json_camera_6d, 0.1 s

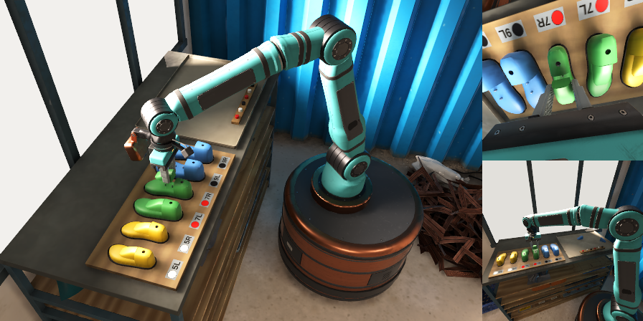R -222 42 1293, 0 71 70, -29 67 -68, 35. Camera 1025, 1 -72 -70
{"arm": {"position": [-0.222, 0.042, 1.293], "rotation": [0.957, 0.205, -0.204, -0.289, 0.669, -0.685], "gripper": 0.035}}

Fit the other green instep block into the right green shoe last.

{"arm": {"position": [-0.224, 0.061, 1.308], "rotation": [0.959, 0.203, -0.200, -0.285, 0.666, -0.689], "gripper": 0.020}}
